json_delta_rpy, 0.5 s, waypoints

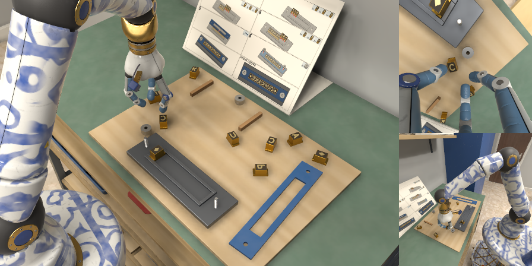R 439 237 89, -2 1 -100, -28 96 1, 34, tips 0 -43 147, 14 8 147, -14 8 147. Base. Camera 104 -476 778, 39 58 -72, 82 -58 -2

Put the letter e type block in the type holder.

{"arm": {"position": {"x": 21.6, "y": 64.5, "z": -8.3}, "rotation": {"roll": 0.3, "pitch": -1.3, "yaw": 56.1}, "thumb": {"thumb_x": 0.0, "thumb_y": 0.4, "thumb_z": 0.2}, "index": {"index_x": 0.1, "index_y": 0.5, "index_z": -0.2}, "middle": {"middle_x": 0.1, "middle_y": -0.1, "middle_z": 0.0}}}
